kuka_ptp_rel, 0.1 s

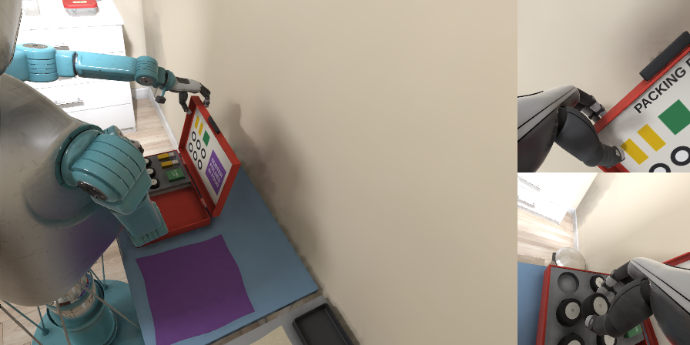R joints 16 2 -51 102 -15 -84 43, 384 8 100, -3 -5 -100, 99 13 -4, 35, tips 15 21 124, 21 71 125, 4 71 125. L joints 76 1 -84 61 47 -35 32, 603 -125 265, 23 -20 -95, -71 64 -31, 50, tips 15 -14 125, 21 -79 125, 4 -80 125. Torso joints 412. Base. Camera -271 -560 986, 68 13 -72, 34 -93 16

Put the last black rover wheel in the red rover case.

R: PTP_REL {A1 1.32, A2 -1.09, A3 -0.67, A4 -3.25, A5 0.97, A6 3.20, A7 -1.01}
R: GRIP(19.9)
L: PTP_REL {A1 0.01, A2 -0.10, A3 -0.01, A4 -0.17, A5 0.08, A6 0.04, A7 -0.09}
L: GRIP(49.3)
